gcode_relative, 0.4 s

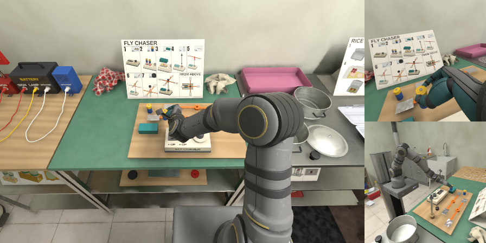R 543 237 126, 46 66 -59, 82 -58 0, 11, tips 13 23 104, 13 55 105, 5 38 53. Base. Head 1 50. Camera 16 160 698, 64 1 -77, 1 -100 0

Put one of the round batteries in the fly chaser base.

G91 G1 X-54.1 Y-23.5 Z-8.8 A0.2 B-0.2 C-7.5 S0.0
